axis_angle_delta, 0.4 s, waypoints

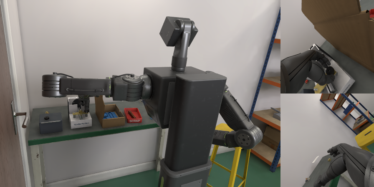R 288 -261 90, 96 28 5, 28 -96 4, 81, tips 13 -10 103, 18 89 104, 3 90 105, -11 90 102, -24 88 86. L 483 325 102, -1 0 -100, -98 20 1, 27, tips 13 -19 104, 20 -59 105, 6 -59 105, -8 -33 53, -19 -33 47. Base. Camera -691 529 653, 85 -40 -34, -40 -91 8

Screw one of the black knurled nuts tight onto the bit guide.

right position: 0.0 0.0 0.0; index: 0.0 0.0 0.0; ring: 0.0 0.0 0.0
left position: 0.1 0.1 -0.4; rotation: -0.04 -0.12 0.99 2.6; gripper: 2.7; thumb: 0.0 -0.2 0.0; index: 0.0 0.1 0.0; middle: 0.0 0.2 0.0; ring: 0.0 -0.1 0.2; little: 0.1 0.0 0.2
base: 0.0 0.0 0.0
